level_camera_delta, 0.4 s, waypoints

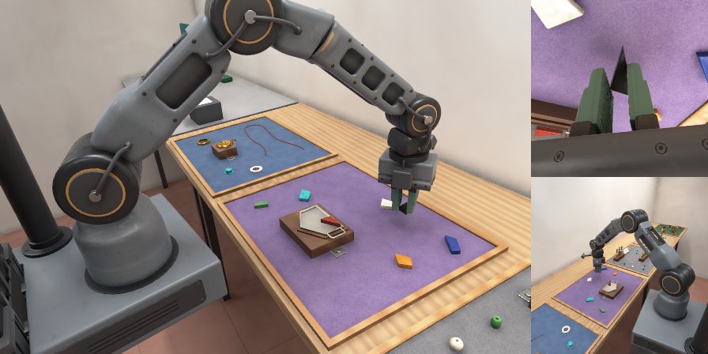R 234 419 614, 0 100 0, 85 0 -52, 17. Base. Camera 477, -5 47 88, 99 11 0

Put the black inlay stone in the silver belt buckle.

R442481506499590501495 B500500500
